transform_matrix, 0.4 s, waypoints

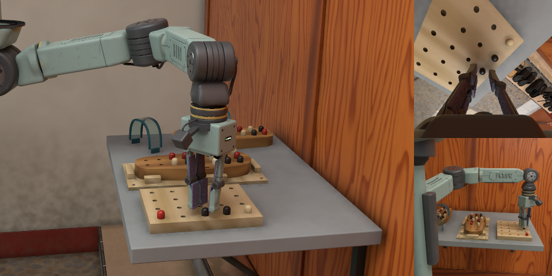R 646 -441 52, 0 0 -100, 69 -72 0, 24. Camera 483 -1427 465, 15 95 -29, 99 -15 3
matrix: 0.724 0.690 -0.001 0.646 0.690 -0.724 -0.002 -0.441 -0.003 0.001 -1.000 0.052; gripper: 0.024

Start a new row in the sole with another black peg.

matrix: 0.724 0.690 -0.001 0.646 0.690 -0.724 -0.002 -0.440 -0.002 0.000 -1.000 0.042
